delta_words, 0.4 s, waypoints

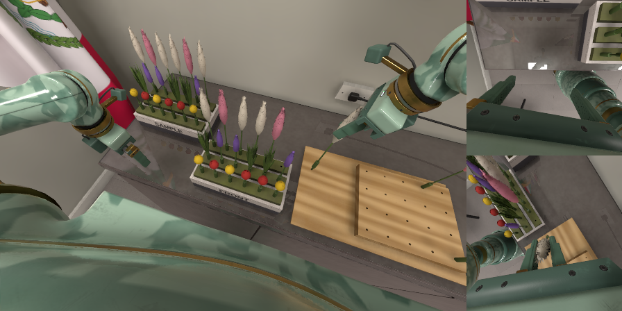R 247 330 260, -26 94 22, 64 -1 77, 21. L -284 435 264, 3 100 6, 85 0 -53, 110. Base. Camera 638, 0 86 50, 100 0 0

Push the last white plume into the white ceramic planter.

R left 79 down 8 away 17 ccw 10 close 5 L right 0 tipaway 0 B500500500
